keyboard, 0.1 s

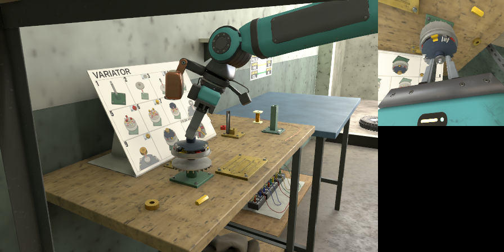R 0 216 745, -43 90 2, -6 0 -100, 25. Camera 344, -1 26 97, 100 2 0

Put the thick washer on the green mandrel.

> x3
